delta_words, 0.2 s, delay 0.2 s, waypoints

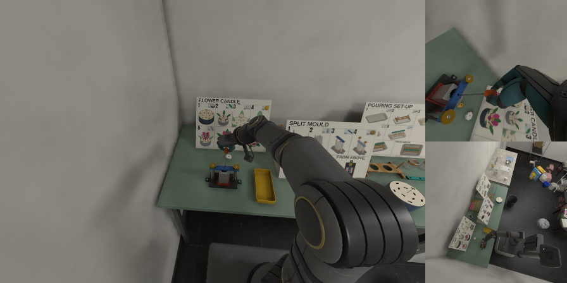R 54 480 452, 8 94 32, -94 -3 33, 5, tips 12 26 104, 13 49 106, 5 38 52. Base. Camera 715, 0 69 72, 100 0 0

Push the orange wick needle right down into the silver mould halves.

R down 6 away 1 close 5t502513496i502487495m500500500 B500501500
